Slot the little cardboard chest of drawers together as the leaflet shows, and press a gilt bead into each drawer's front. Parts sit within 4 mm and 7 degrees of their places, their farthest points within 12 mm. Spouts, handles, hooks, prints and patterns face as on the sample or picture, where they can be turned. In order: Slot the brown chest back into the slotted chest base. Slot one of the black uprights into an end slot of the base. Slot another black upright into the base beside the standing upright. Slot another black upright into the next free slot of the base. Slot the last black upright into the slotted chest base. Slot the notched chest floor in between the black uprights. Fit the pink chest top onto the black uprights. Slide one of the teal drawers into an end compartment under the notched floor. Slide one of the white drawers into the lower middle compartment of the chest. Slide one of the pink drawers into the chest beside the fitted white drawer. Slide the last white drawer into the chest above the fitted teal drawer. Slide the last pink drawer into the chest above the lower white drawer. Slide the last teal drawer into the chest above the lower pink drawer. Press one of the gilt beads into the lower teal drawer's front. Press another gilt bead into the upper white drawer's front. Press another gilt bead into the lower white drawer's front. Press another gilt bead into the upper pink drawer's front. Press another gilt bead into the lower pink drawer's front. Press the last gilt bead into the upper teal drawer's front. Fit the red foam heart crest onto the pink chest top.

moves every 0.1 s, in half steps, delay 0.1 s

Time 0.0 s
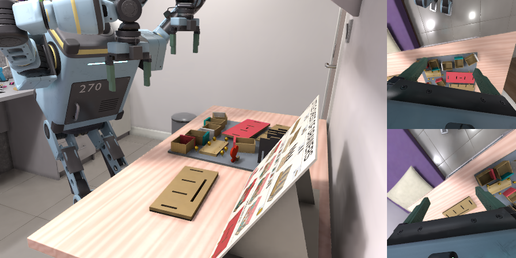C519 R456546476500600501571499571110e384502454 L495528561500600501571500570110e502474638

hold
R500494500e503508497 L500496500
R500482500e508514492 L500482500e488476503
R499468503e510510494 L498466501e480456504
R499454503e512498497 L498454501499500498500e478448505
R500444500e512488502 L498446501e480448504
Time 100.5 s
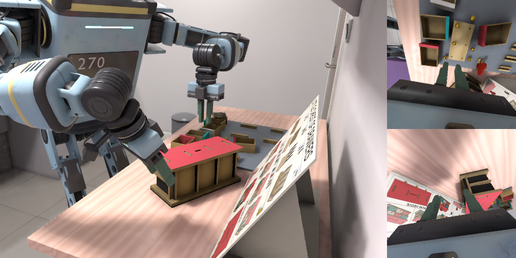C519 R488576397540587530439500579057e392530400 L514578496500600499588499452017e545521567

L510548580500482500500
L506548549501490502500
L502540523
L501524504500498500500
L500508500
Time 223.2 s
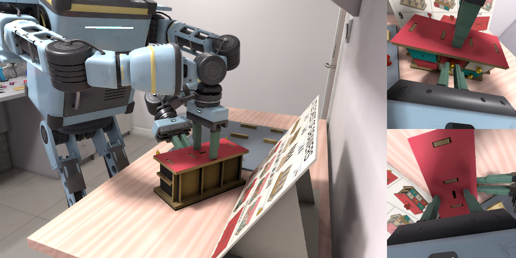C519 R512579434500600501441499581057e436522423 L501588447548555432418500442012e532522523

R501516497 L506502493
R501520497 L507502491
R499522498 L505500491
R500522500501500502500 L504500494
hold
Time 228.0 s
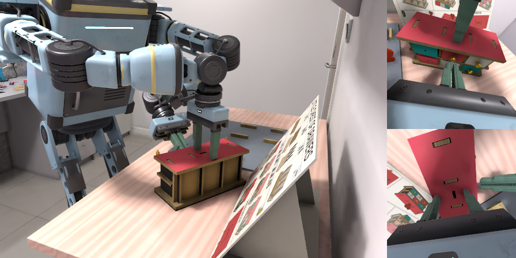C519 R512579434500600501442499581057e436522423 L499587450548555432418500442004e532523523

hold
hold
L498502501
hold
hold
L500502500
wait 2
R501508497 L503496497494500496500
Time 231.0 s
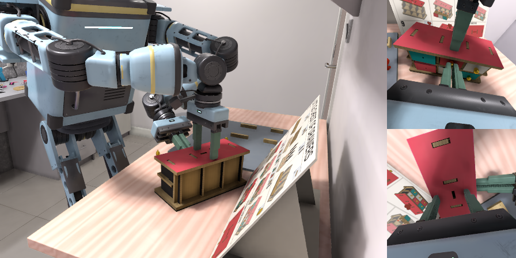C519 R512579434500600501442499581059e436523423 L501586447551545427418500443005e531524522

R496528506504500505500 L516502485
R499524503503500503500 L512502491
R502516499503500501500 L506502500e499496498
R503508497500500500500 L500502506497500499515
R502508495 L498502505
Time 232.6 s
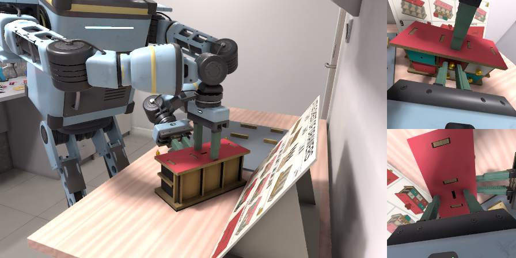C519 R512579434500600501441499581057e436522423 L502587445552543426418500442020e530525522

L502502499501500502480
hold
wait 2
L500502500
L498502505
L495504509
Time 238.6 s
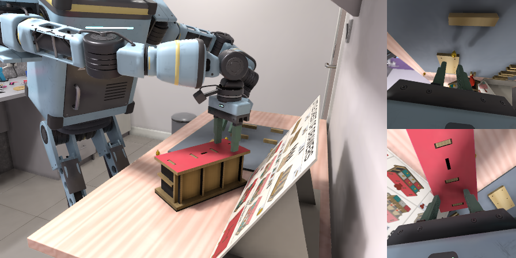C519 R526578443500600501442499581057e450518441 L534591513465584458577500436025e535521608

L500534500
L500540500
L502534499
L500520500
L500508500
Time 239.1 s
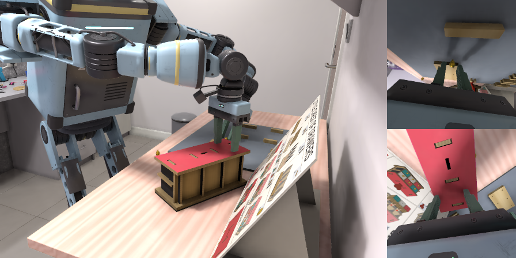C519 R526578443500600501442499581057e450518441 L534599513465584458577500436025e535524606

hold
L500500500500500500475
hold
hold
hold
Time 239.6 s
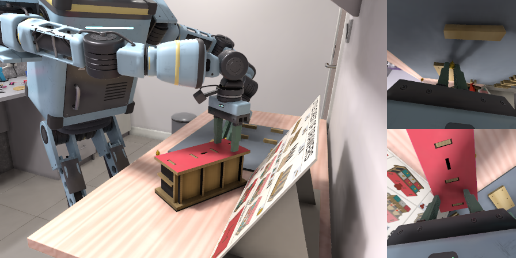C519 R526578443500600501442499581057e450518441 L534599513465584458577500436012e535524606

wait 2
L500490500
L500480500
R500504500 L499470498
R500510500 L496462495503506497500e506482498
R500512500 L487458484513522489500
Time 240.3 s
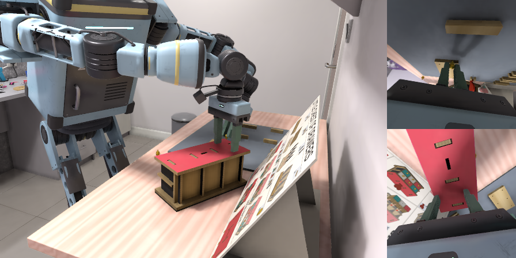C519 R526578443500600501442499581057e450518441 L534596513465584458577500436012e535523607

R500512500 L483462472524538478500
L479476463527546470500
L480492461525548466500
L480504461522548463500
L484508459520548462500
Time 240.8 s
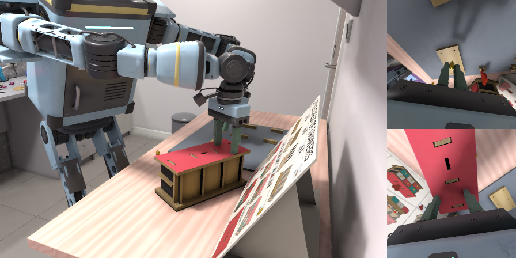C519 R526579443500600501442499581057e450519442 L530588506475596484552500415012e541524591

L485510456514548460500
L484510455510550460500e507504414
L484510453507550458500
L485510452503548458500
L485512450498548458500
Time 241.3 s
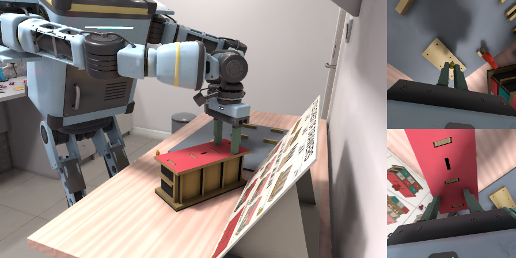C519 R526579443500600501442499581057e450519442 L525590494510600500508500400012e544527567

L484510448496548457500
L483508446492548458500
L482508445488550459500
L482508443483550462500
L479506442479548463500
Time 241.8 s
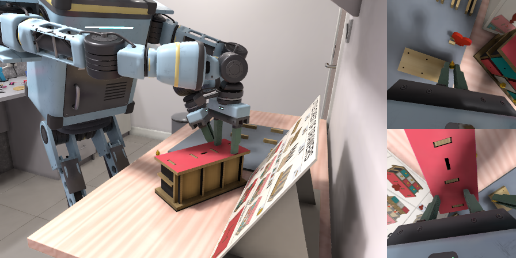C519 R526579443500600501442499581057e450519442 L521593480544588482463500407012e542530551

L477506440478548466500
L475508441474550467500e493508481
L475510443471548471500
L479512446473542474500
L491518461482528486500
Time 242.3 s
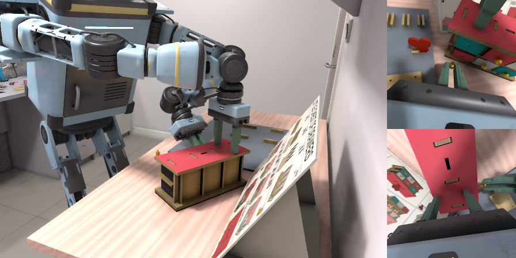C519 R526579443500600501442499581057e450519442 L514595465552563443426500433012e539533545

L506522476
L508516488
hold
hold
hold
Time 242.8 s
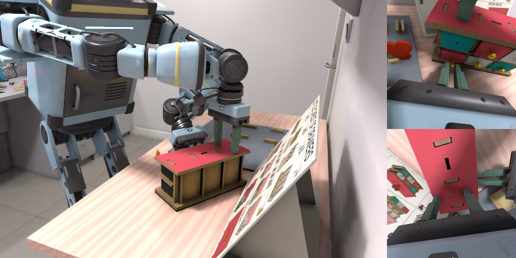C519 R526579443500600501442499581057e450519442 L513599459548555432418499442012e538535544

hold
hold
L504500500
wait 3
L504502494
L508502488
L509502486
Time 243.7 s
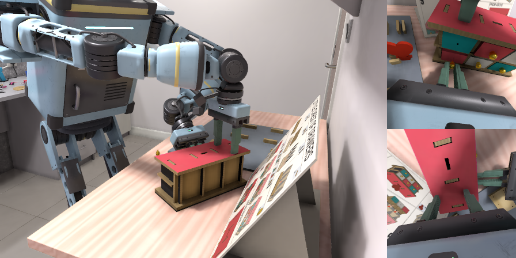C519 R526579443500600501442499581057e450519442 L514599458548555432418499442012e538535544

L508500488
L506500493
hold
hold
hold
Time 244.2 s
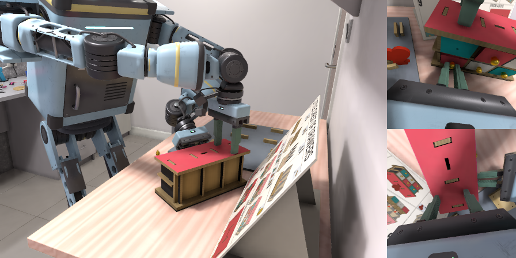C519 R526579443500600501442499581057e450519442 L516599456548555432418499442012e538535544

R499512498 L503500497
R499516498 L506500493
R500518500501500502500 L505502491
R498520501 L507502491
hold
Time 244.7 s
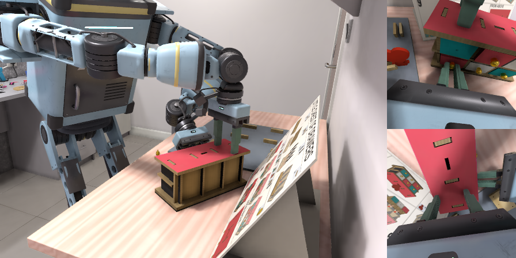C519 R526579443500600501442499581057e450519443 L516599455548555432418499442012e538535543

R498522501 L507500491499500498500
hold
hold
R500514500 L505500496
R499508498 L504500499500500500510
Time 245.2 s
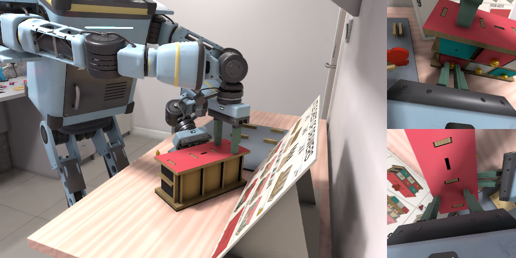C519 R526579443500600501442500581057e450519443 L516599455548555432418500442012e538535543

R499508498500500500500 L502502499500500500508
hold
L500500500
hold
L498496505494500496500
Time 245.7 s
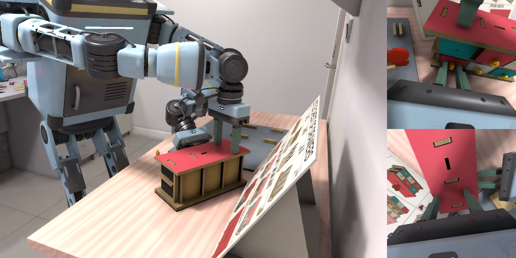C519 R526579443500600501442499581057e450519442 L516599455548555432418500442020e538535543

L491492510491500493500
L490490513488500492500
L491490510489500494500
L496496506494500496500
hold
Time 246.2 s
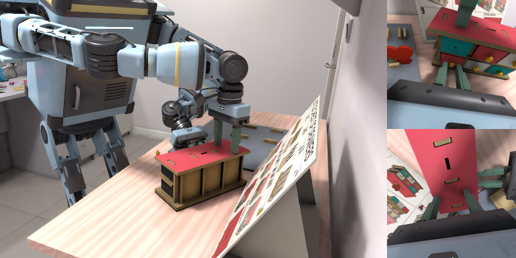C519 R526579443500600501442499581057e450519442 L514597458551546427418499442020e537537545

hold
L500500500500500500487
hold
hold
hold
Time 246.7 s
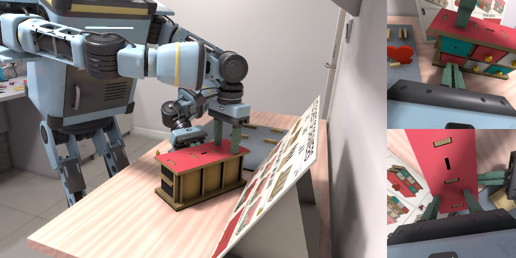C519 R526579443500600501442499581057e450519442 L514596458551546427418500442004e537538545

L501502497
R499512498 L504502494
R499516498 L507500491
R498522501501500502500 L510500487
R495526504503500503500 L511502485
R493528509506500504500 L515500479e499490487
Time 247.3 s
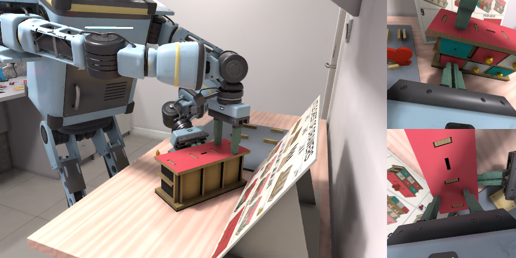C519 R526579443500600501442499581057e450519443 L515597457551546427418500442004e537537545

R492532512507500506500 L520500475
R489536515509500507500 L526500468
R488538518 L529500465
R488540518 L529500465
L529500465
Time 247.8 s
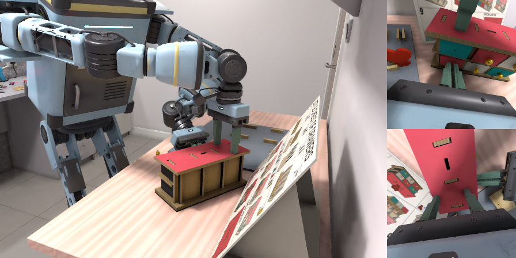C519 R526579443501600501442500581059e450519443 L515597456551548428418500442005e537536543

R489540517512498508500
hold
hold
R488542518 L531500464
R488542518513498510500 L532500462
hold
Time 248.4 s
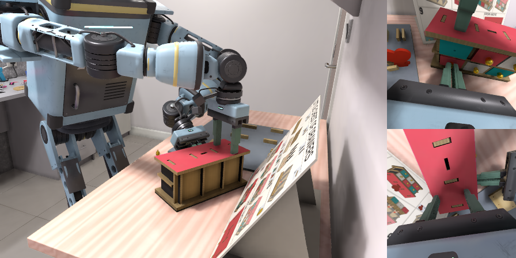C519 R526579443501600501442500581059e450519442 L515597456551548428418500442005e537536543

hold
R489538515509498507500 L527500470
R492532512 L521500477
R495528509507498506500 L515500483
R497524503503498503500 L511500489
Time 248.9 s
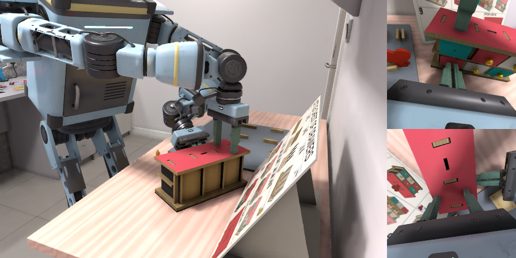C519 R526579443500600501442500581057e450519443 L515597456551548428419500442005e537536543

R500516500503498501500 L506502498
R503508497 L500502504497500499515
R503508497500498500500 L498502505
R501508497 L498502505
R501508497500500500500
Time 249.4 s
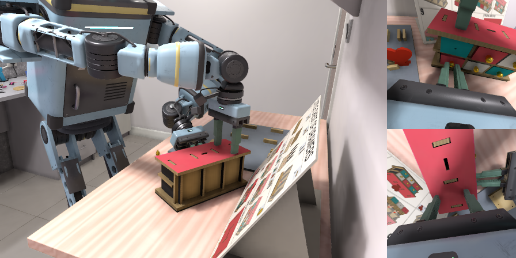C519 R526579443500600501441499581057e450519442 L515597456551546428419499442019e537537544

L500502500
hold
hold
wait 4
L500504500
hold
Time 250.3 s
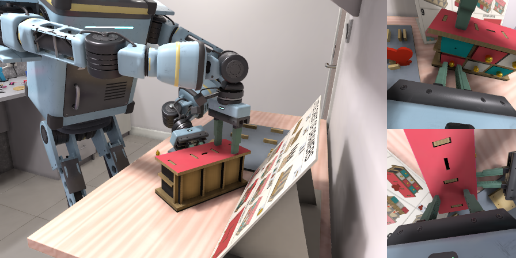C519 R527579443500600501441499581057e450518443 L515596457551546427419500442020e537537544

hold
hold
L504506494
L507510491
L508512488
L506510489
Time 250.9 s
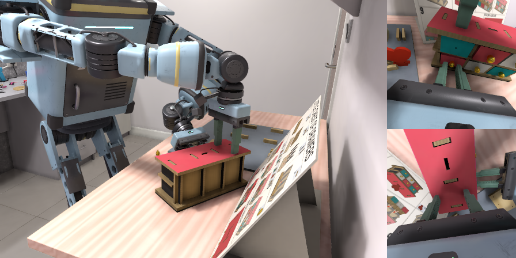C519 R527579443500600501441499581057e450518443 L516598456552546428419500442020e536538544

L506506493
hold
hold
L500502500500502500480
hold
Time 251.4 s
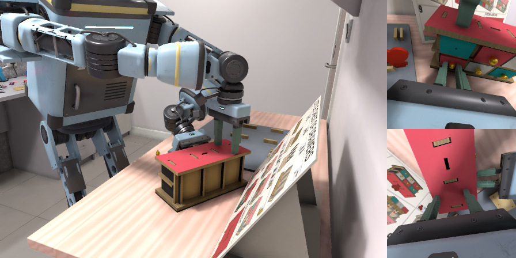C519 R527579443500600501441499581057e450518443 L516599454551546427419499442020e536538543

hold
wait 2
L496502506
L492502512
hold
L499502503
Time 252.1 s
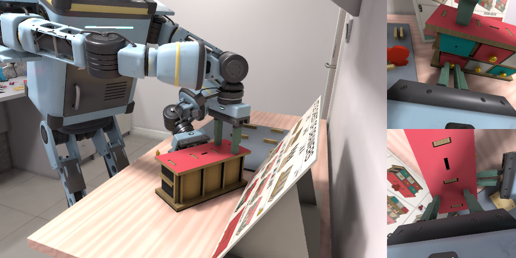C519 R527579443500600501441499581057e450518443 L515599456551546427418499443012e536538544

hold
hold
L506502493
L510500487501500502510
L508500488
hold
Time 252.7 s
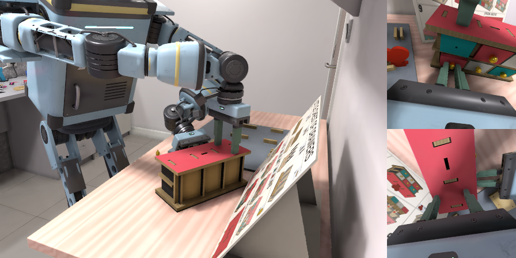C519 R527579443500600501441499581057e450519443 L516599455551546427418499443022e536538544

hold
L499500503
L489500515e502500499
L478498532e502502506
L473474541
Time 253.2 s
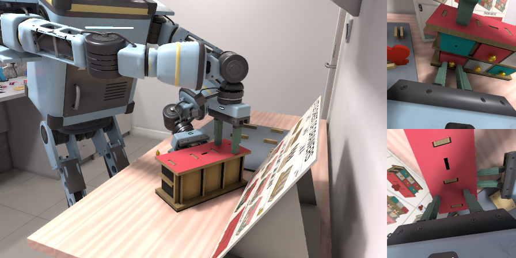C519 R527579443500600501441499581057e450519443 L514599457550546427418499443022e537538544

L472446539
L484420524502498499500
L493408509503492501512
L495434510507470508500e495482465
L488474520514448514500
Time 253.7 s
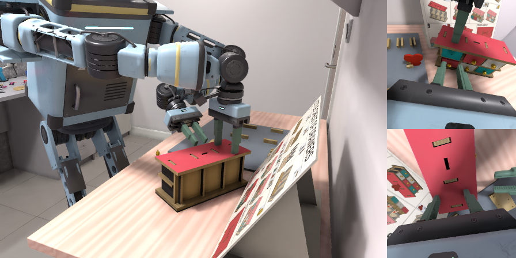C519 R527579443500600501441499581057e450519442 L510581464554548430421499439033e540532547

L482500524516438518500
L481512527515438522500e456542438
L480514525513442523500e470484424
L482512524510446520500e480432416
L481508523507444519500e481428426
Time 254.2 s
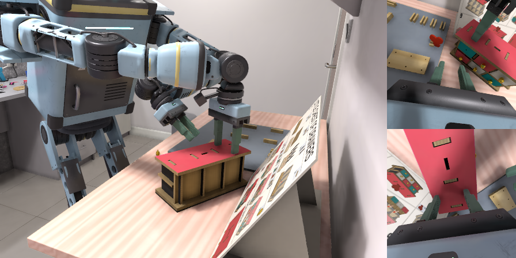C519 R527579443500600501441499581057e450519442 L505581471570566472463499407034e532536530

L476512527505440524500e479456448
L472514528502438527500e485476467
L471512524499438526500e489480478
L470514522498436527500e497476486
L468512521493436526500e502468493
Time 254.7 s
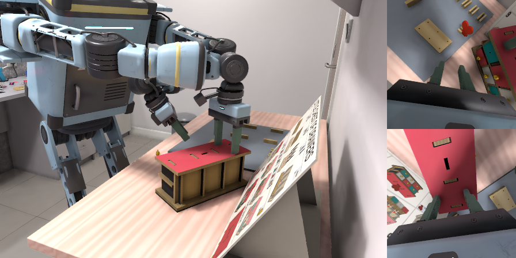C519 R527579443500600501441499581057e450519443 L498584478558581511519500402034e527524517

L468512521490436523500e509466501
L469510519487436522500e514468508
L469512519485436523500e519490521
L467510515482438520500
L467510515479438517500
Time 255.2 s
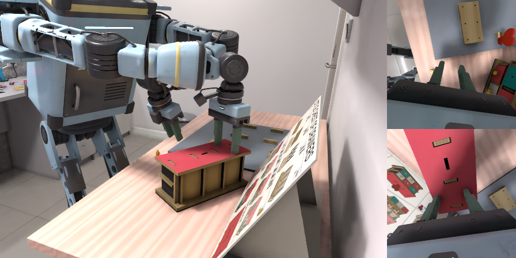C519 R527579443500600501441499581057e450519443 L489587483527593527571500429034e530517518

L468510512478438515500
L470510512477438513500
L471510509476436510500
L473510508474436506500
L476510510475438503500e513520538
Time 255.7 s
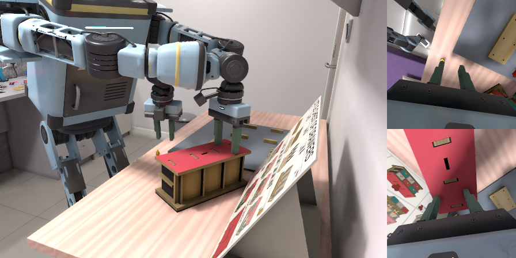C519 R527579443500600501441499581057e450519443 L480589486503599514598500481034e535525529

L476508510475438501500
L476508510475436497500
L478510509476438494500
L480510508477440492500
L486516508480448493500
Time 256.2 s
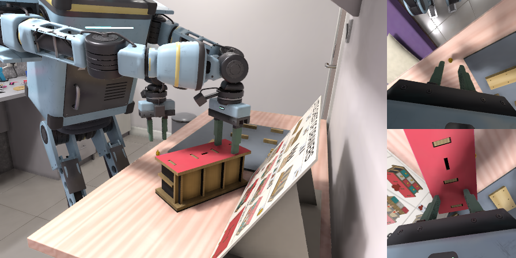C519 R527579443500600501441499581057e450519443 L474592489503600492593500538034e536532537

L491524506487466494500
L497522503494482496500
L498512501
hold
hold
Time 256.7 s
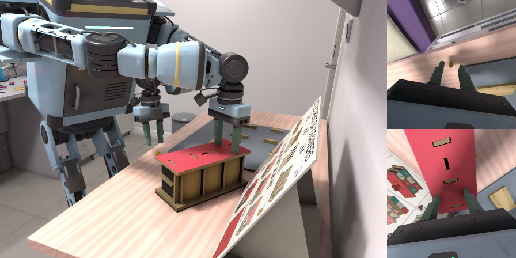C519 R527579443500600501441499581057e450519443 L472596490510598485582501558034e533539538

hold
hold
L502500499
L502498499
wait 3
L502512499509500507466
L501522502518500514500
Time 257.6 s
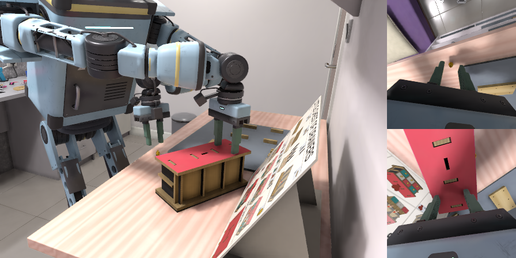C519 R527579443500600501441499581057e450519443 L472596490509599486582501558034e534539538

L501524502521500515500e500498500
L500518500517500510500
L501510497509500507500
L504506494
L510502487
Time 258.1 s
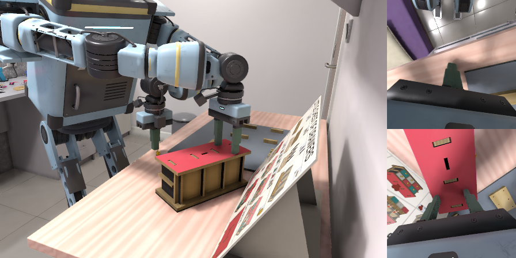C519 R527579443500600501441499581057e450519443 L472600490499600500582501558000e533539538

L512500482
L514500482
L513500484
L510498487
L505492491499500498534
